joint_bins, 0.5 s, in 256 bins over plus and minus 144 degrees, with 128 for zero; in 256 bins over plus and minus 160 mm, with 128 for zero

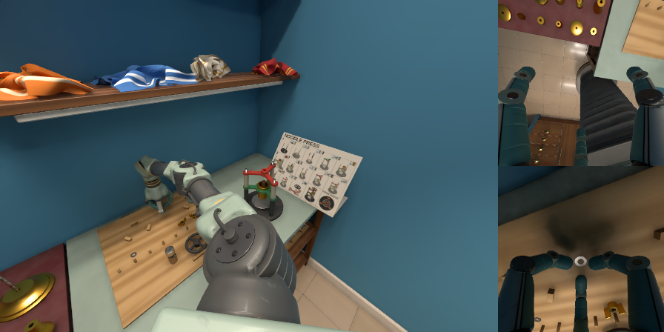R joints 65 55 -67 36 -129 96 -53, 500 -631 22, 0 0 -100, -100 -4 0, 26, tips 0 -22 132, 18 10 132, -18 11 132. L joints 111 9 -89 90 -108 116 -46, 451 -29 325, 0 0 -100, 0 -100 0, 142, tips 0 82 147, 71 -41 147, -71 -41 147. Torso joints 378. Base. Head -84 32. Camera 36 -92 634, 9 -84 -53, -99 -10 0

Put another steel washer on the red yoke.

127 126 128 124 129 126 127 49 128 128 128 128 128 128 127 128 129 128 128 128 128 128 128 128 255 128 128 128 128 128 128 128 128 128 128 128 128 128 128 128
